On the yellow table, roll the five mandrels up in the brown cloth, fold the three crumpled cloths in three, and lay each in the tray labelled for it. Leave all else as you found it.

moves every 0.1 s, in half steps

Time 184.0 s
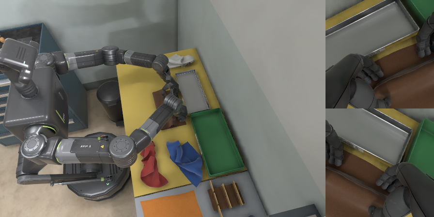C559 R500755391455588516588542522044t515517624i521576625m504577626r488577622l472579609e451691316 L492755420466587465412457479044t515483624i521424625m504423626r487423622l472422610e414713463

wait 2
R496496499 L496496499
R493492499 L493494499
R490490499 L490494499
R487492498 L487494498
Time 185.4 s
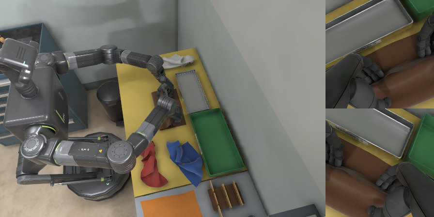C559 R493754390455588516588542522044t515517624i521576625m504577626r488577622l472578609e451690310 L486754419466587465412458479044t515483624i521424625m504423626r487423622l472422610e411715467

R482498496 L482498496m499501500
R482496496 L482496496
R482498496 L482498496
R479498496 L479498496m500501499
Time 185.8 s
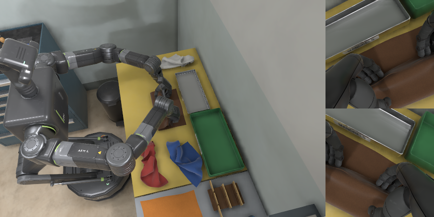C559 R490754389455588516588541522044t515517624i521576625m504577626r488577622l472578609e451689307 L482754418466587465412457479044t515483624i521424625m504424626r487423622l472422610e409715470

R479498496 L479498496
R479498496 L480498494
R480498494 L482498496
R480498494 L480498494
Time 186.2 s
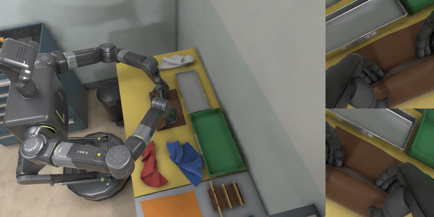C559 R486754388455588516588541522044t515517624i521576625m504577626r488577622l472579609e450689305 L479754417466587465412458479044t515483624i521424625m504424625r487423622l472422610e408716472

R479498496e499492493 L479498496
R477498494m500499499 L477498494
R477498494 L479498496
R479498496 L479496496m501500501
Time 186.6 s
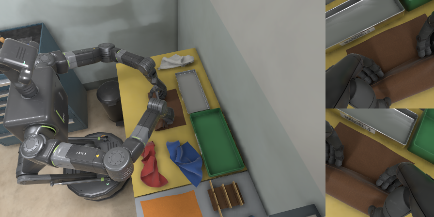C559 R482754387455588516588542522044t515517624i521576625m504576625r488577622l472579609e450687303 L475754416466587465412458479044t515483624i521424625m504424625r487423622l472422610e406717473

R482498496 L480496494
R482498496 L482498496
R484498496 L484498496
R486498497 L489498497
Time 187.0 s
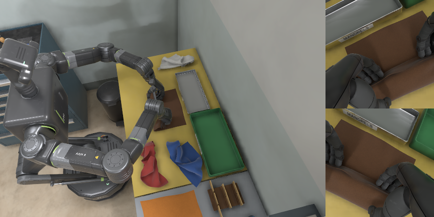C559 R479754387455588516588542522044t515517624i521576625m504576625r488577622l472578609e449687301 L472754416466587465412458479044t515483624i521424625m505424626r487423622l472422610e405718475

L493498499m499501500
hold
hold
Lm500500499
hold
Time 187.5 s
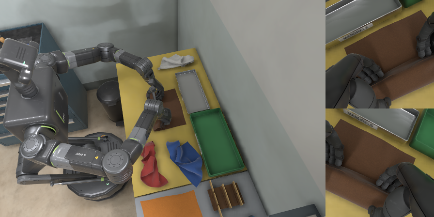C559 R479754386455588516588542522044t515517624i521576625m504576625r488577622l472579609e449687300 L472754415466587465412457479044t515483624i521424625m504424626r487423622l472422610e404718475

Rt500502500i500498500m500498500r500498500l500497500 Lt500498500i500502500m500503499r500502500l501501500
R500490500499500499500t500508500i500492500m500493500r500492500l500492500 L500492500503500497500t500492500i500508500m500509500r500508500l501507500
R503482500497500494500t500512500i500488500m500489500r500488500l500488500 L503482500504502496500t500488500i500512500m500511500r500512500l500511500
R508474500497498491500t500511500i500488500m500489500r500488500l501489500 L506474503507502493500t500489500i500512500m500511500r500512500l500510500
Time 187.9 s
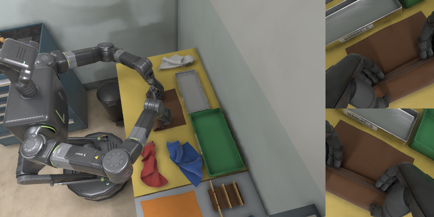C559 R479753386456588515589541521031t515524624i521569626m504570625r488570622l472571609e449686301 L472753415467588466411459479030t515476624i521431625m504431625r487430622l473428610e405717475

R511472500497498489500t500502499i500498499m500499500r500494500l501495500 L510470504509502492500t500498500i500501500m500501500r500506500
R517474500496498487500t501512497i500493498m500497499r500495500l500495500 L515474507511502489500t501489497i499506498m500503499r500505500l500506500
R523482500496498484500t500502500i500498500m500496500r500498500l500498500 L521482510511504486500t500498500i500503500m500503500r500502500l500503500
R531492497494498483500m500496501 L524490516513504485500t501494498i500505499m500502499r500504500l500504500
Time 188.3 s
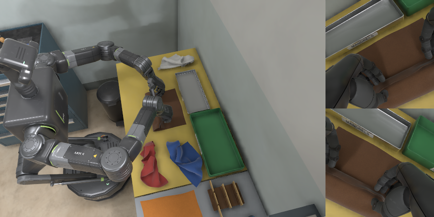C559 R483749386463592512591534522014t516534623i521561624m504564625r488562622l472564609e449683302 L475749417473592472409466478014t515467623i521438624m504436625r487438622l472436610e406714475

R537496495496498482500i500502501m500501501 L528496520513502485500t502485495i500508498m500504499l500503500
R540500492496500482500t501512497i500494498m500498499 L532500524513502487500t500501501i500500501m500501501r500499500l500500499
R543500489496500482500t500501500i500499500m500499500 L537502526513502487500t500496499i500502499m500502500r500498500
R547502488496500482500t500504499i500498499m500497499 L538502530511502486500t499510503i500496501m500499501l500498500
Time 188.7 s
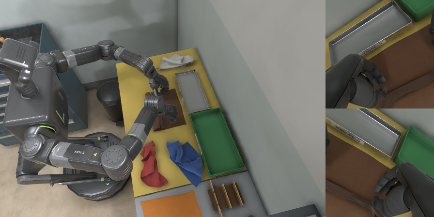C559 R491749385474596509595524521007t516538623i521558624m504562625r488562622l472564609e449682303 L482749422481596481406476477007t516463623i521441625m504439625r487439622l472437609e407713474

R548504486496498482500t499494501i500503501m500500501 L539502531513502485500t499505502i500497501m500500501
R547506488496498482500t499496501 L539504531511502486500m500500501
R544506490494500483500 L538504527511500486500
R542506492496500484500t500499501 L535506524509500486500e504494496
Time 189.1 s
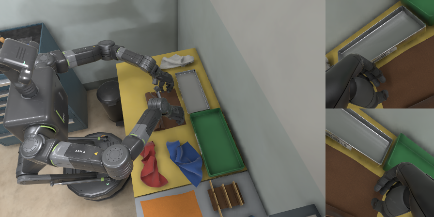C559 R501750382485599506597513522014t515532624i521561625m504562626r488562622l472564609e450683304 L490751428489599488404487477014t515468625i521438626m504439626r487438622l472436609e408713474

R540508495497500483500 L534506523509500486500
R533510499499500484500 L531510517510500487500
R524514502499500484500 L525514509509500489500
R520518503499500487500 L518520504507500490500
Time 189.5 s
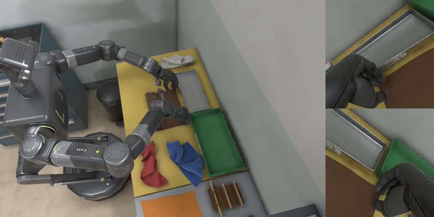C559 R508753382495600504598504522014t515532625i521561625m504562626r488562622l472564609e450685306 L497753431497600494403496476014t515468625i521438626m504439626r487438622l472436609e408712472

R514522503499502490500 L514522503504500490500
R510522504500502492500 L510522501503500492500
R506518503 L507518501503500494500
R503510500500500494500
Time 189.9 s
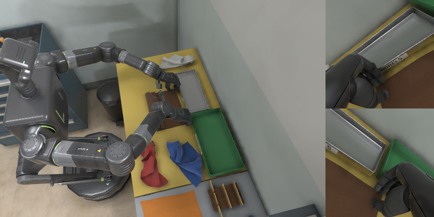C559 R511757383501600504598499521014t515532625i521561625m504562626r488562622l472564609e450687308 L500757432503600497403502476014t515468625i521438626m504439626r487438622l472436609e408715472

R500504500500500497500 L500504500
hold
Rm500500499
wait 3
L500496500
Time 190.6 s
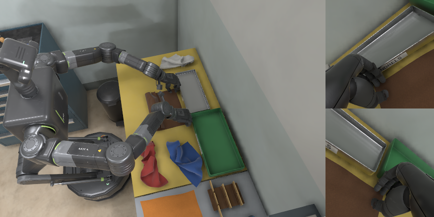C559 R511758383502600504598497521014t515532625i521561625m504561625r488562622l472564609e451688308 L500758432503600497403502476014t515468625i521438626m504439626r487438622l472436609e408715471

L500494500
Rm500501501
Lm500499500
L497498500
hold
R496496499
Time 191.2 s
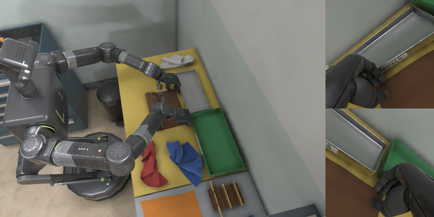C559 R511758383502600504598497521014t515532625i521561625m504562626r488562622l472564609e451688308 L500758432503600497403502476014t515468625i521438626m504439625r487438622l472436609e408715471

R493496499 L497500500
R492496497
R492498497 L497502500
R493500499
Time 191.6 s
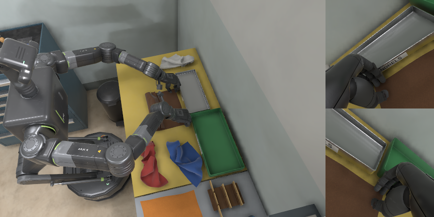C559 R510758382502600504598497521014t515532625i521561625m504562626r488562622l472564609e450687307 L500758432503600497403502476014t515468625i521438626m504439625r487438622l472436609e408715471

R494502500 L497502500
hold
R497500500
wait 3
R499500499 L499500499
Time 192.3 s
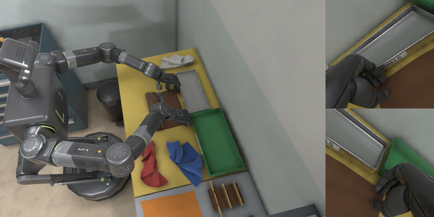C559 R510759382502600504598498521014t515532625i521561625m504562626r488562622l472564609e450688307 L500759432503600497403502476014t515468625i521438626m504439625r487438622l472436609e408715471

R499502499 L499502499m500499500
R499504499 L499504499
R497506500 Lm500498500
L499504499
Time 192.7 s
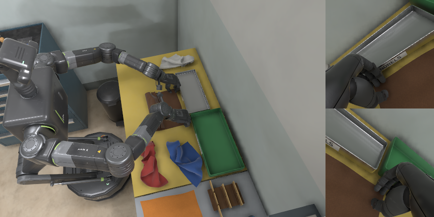C559 R510759382502600504598497521014t515533624i521561625m504562626r488562622l472564609e450688307 L500759432503600497403502476014t515468625i521438626m504439625r487438622l472436609e408716471

hold
R500508500m500499500 L500506500m500498501
Rt500499500 Lt501501500
hold
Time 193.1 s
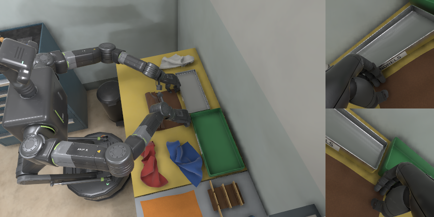C559 R510759382502600504598497521014t515532624i521561625m504561625r488562622l472564609e450688307 L500759432503600497403503476014t515468624i521438626m504439625r487438622l472436609e408716471

L500506500500500500500
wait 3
R497506500499500501500 L497506500
Rm500501499 L496506499500500503500t502500500
R496506499499500504500t501500500 L496506499499500504500m500498501
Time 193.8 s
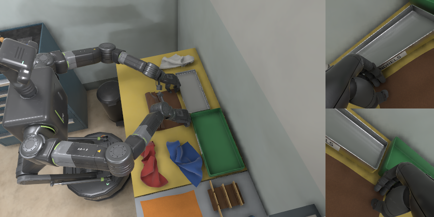C559 R510759382501600504598498521014t515532624i521561625m504561625r488562622l472564609e450688307 L500759432503600497403502476014t515467624i521438626m504439625r487438622l472436609e408716471

Rm500501500 L496504499499500504500m500498501
R496504499499500504500t501500500 L493504499499500504500
R497504500499500504500t501501500r500497500l500497500 L493504499499500504500
R497504500499500504500t501506499i500497499r500495500l500496500 L493506499500500506500t499500500i500501499
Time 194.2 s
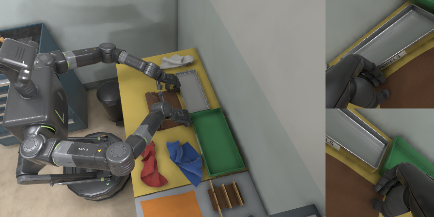C559 R510759382498600503598501521013t515533624i521561625m504561625r488560622l472562609e451688308 L499759432501600497403500476015t516468624i521438626m504437625r487438622l472436609e408715471

R496506499499500504500t501508498i500496499m500499500 L493506499500500506500
Rl500498500 L493506499499500504500
Rt500502499l500498500
Rt499493502i500504501m500501501r500505500l500504500 Lm500500501
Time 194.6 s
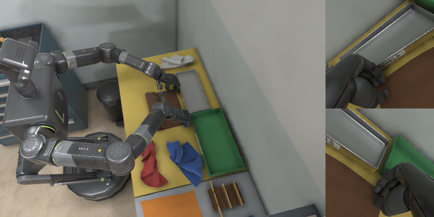C559 R510759382497600503598502521004t516540622i521557624m504560624r488557622l472559609e451688308 L499759432499600496403499476014t515468624i521439625m504438625r487438622l472436609e408715471

Ri500505502m500502502 Li500500501
Ri500505502
Ri500505502
Rm500503501
Rm500503501
Ri501504501 Li500499500
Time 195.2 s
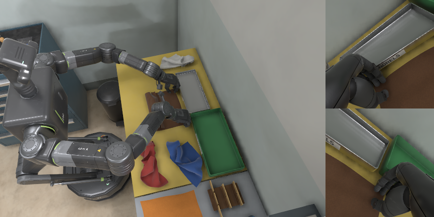C559 R509759382497600503598502521013t515533624i521560625m504561625r488562622l472564609e451688308 L499759432499600496403499476014t515468624i521439626m504438625r487438622l472436609e408715471

Rt500505500i500497500m500497501r500495500l500495500 Lt500496500i500506499m500504500r500505500l500505500
R496506499i500495500m500496501 L496506499i500506500m500505500l500506500
Rt500505500i500495500m500496500r500494500l500495500 Lt500496500m500505500r500506500l500506500
R493506499t500505500i500494500m500495500r500494500l500495500 Lt500496500i500505500m500504500r500506500l501506500
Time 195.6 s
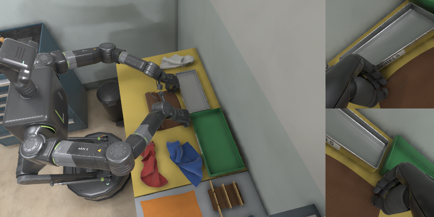C559 R510759382497600503598502521004t515538625i521556625m504556625r488556622l472558609e451688308 L499759432499600496403498476004t515464624i521445626m504444625r487444622l472442609e408715471

R493506499t500505500i500495500m500495500r500494500l500495500 L494506500t500496500i500506500m500504500r500506500l501506500
R493506499t500505500i500494500r500494500l500494500 L493506499500500500500t500496500i500506499m500504500r500506500l500506500
Rt500506500i500493499m500495500r500494500l501494500 Lt500496500i500506499m500504500r500506500l500506500
Rt500506499m500495500l501495500 Lt499495500m500504500
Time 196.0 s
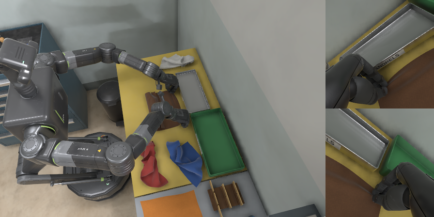C559 R509759382497600503598502521000t515542625i521551626m504551625r488549622l472551609e451688308 L498759431500600496403499476000t515461625i521449626m504449625r487451622l472450610e408716471

Rt500506499 Lt500494500i500504499m500504501
R496506499500500500500t500506497i500495498m500500499 Lt500493500m500504501
Rt502519492i499488495m500497497 Lt500494498m500501500
Rt504531485i498482492m500494496 Lt502480492i499510496m500504497
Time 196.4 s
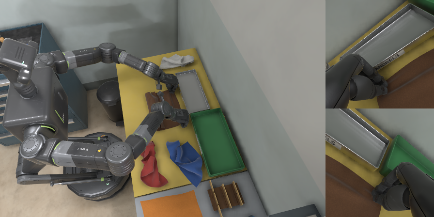C559 R509759382497600503598502521000t514543624i522549625m504549624r488547622l473549609e451688308 L498759431500600496403499476000t515460626i522450625m504451626r487452622l472451610e408715471

R497506497t505535482i497481491m501492496 Lt504466485i497518492m501509495
L496506501t505461481i497520490m501512494
Ri498480490 Lt505463482
R499506499
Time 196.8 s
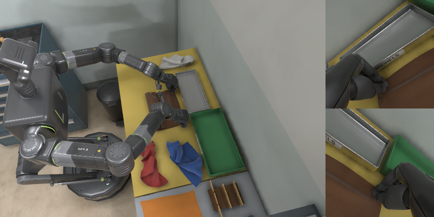C559 R509759382497600503598502521000t514546624i521550626m505549624r488547622l473549609e450688308 L498759431500600496403499476000t514454625i522451625m504450626r487453622l472451610e408715471

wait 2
R499502499 L499502501
R499496499 L499498501
R499492499 L499492501
R499488499 L496490501
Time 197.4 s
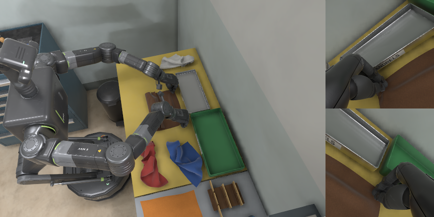C559 R509759382497600503598502521000t514547624i521551626m505549625r488547622l473549609e451688308 L498758432499600496403498476000t513452624i522450626m504451626r487453622l472451610e408715471

L496490501
hold
hold
Ri497479490 L499498499
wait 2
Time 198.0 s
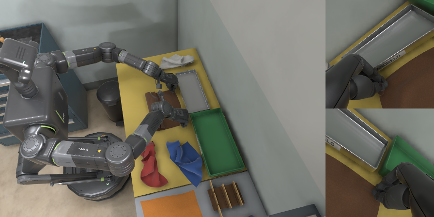C559 R509758382497600503598502521000t514548623i522551626m505549625r488547622l473549609e450687307 L498757432499600496403498476000t513452624i522450626m504451626r487453622l472451610e408715472

hold
R496498499t505527485i496481491m500493496l499501500 L496498499t506471485i497519491m501510494l500499500
Rt503512494i498492496m500502499r499507500l498507501 Lt504487493i499507496m500499498r500493500l500494500
R493496499t501489500i499508499m499513500r500513501l499515501 L493498499t502513501i500491500m500491500r500487501l499486501
R493496499t501484501i498516500m499517501r499522502l500518500 L492498497t502521501i499484500m500483499r499478502l500480500
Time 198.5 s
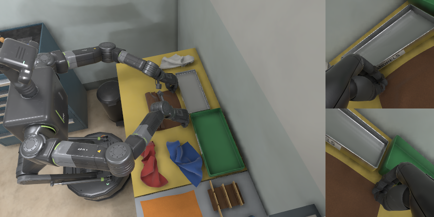C559 R508758382497600503598502521000t514545623i522554625m505556624r487556623l471559610e450687307 L498757431499600496403498476000t514455623i522446625m504446626r487444622l472442610e408715472

R492496500t501481502r500515500l501512499 L489498497i499485501r500485500l500485500
R493496499500500497500t500485501i499511500r501507499l501506499 L489498497501500499500t500515501i499489500m500490500r501493499l501492499
R493496499m500503500r501502498l501504499 L490498499t500507500m500496500r501498498l501497499
R492498497 L492498497
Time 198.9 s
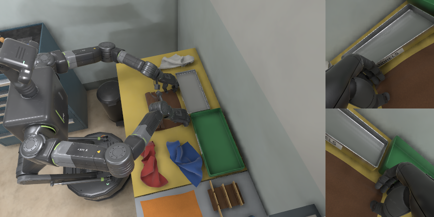C559 R507757382498600503598501521026t515527624i521568625m504567626r488568622l472569609e450686306 L496757431500600497403499476026t515474625i521432626m504432625r488432622l473430609e407715473

Rl500502500 L492498497l500499500
R493498499
hold
hold
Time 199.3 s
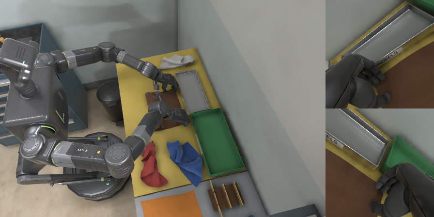C559 R506757382498600503598501521027t515526624i521568625m504568625r488569621l472570609e450686306 L495757431500600497403499476027t515474625i521432625m504432625r488431621l472430609e407716473

hold
R501500499 L500500500
R503502500 L503502500
R504506501 L504506501
R504506501 L504506501
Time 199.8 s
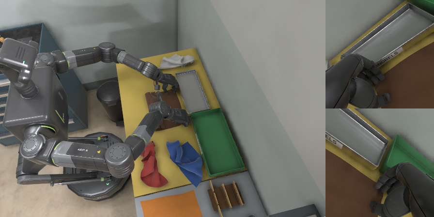C559 R507758382498600503598501521027t515526624i521568625m504568625r488569621l472570609e450687306 L496758431500600497403499476027t515474625i521432625m504432625r488431621l472430609e407716473

hold
hold
hold
R499498501
R499500501 L499500499
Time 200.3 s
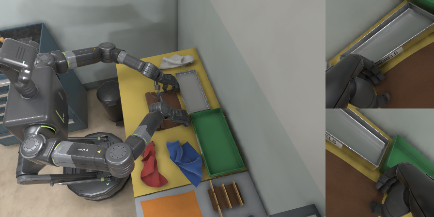C559 R508759382498600503598501521027t515526624i521568625m504568625r488569621l472570609e450687306 L496759431500600497403499476027t515474625i521432625m504432625r488431621l472430609e407716472

R499504501 L499504499
R497506500 L499506499
R497506500 L497508500
R497506500
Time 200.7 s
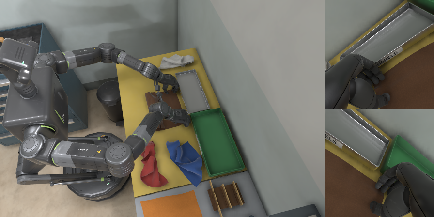C559 R508759382499600503598501521026t515526624i521568625m504567625r488569621l472570609e450688307 L496759431501600497403500476027t515475625i521432625m504432625r488431621l472430609e407716472

hold
R497508500
hold
Rm500501501 Lt500499500m500499501
hold
Ri501500501
Rt500500501m500502502
hold
R496506499t500504500i500496500m500496501r500495500l500495500 Lt500494499i500505500m500504500r500505500l500505500
Rt500506500i500494500m500495500 Lt500494500
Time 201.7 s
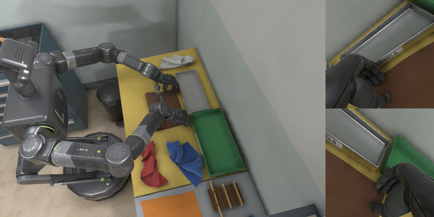C559 R508759382499600503598500521026t515526625i521567626m504567625r488568621l472570609e450688307 L496759431501600497403500476027t515474625i521432625m504432625r488431621l472430609e407716472

Rt500506500m500495500l500495500 L496506499i500505500m500504500l500505500
Rt500505500i500494500m500495500r500495500l500495500 Lt500496500i500505500m500504500r500505500l500505500
Rt500506499i500494499m500495500r500495500l500495500 Lt500495500i500505500m500504500l500505500
R497506497t500507499i500494499m500495500r500495500l500495500 Li500505500m500504500r500505500l500506500
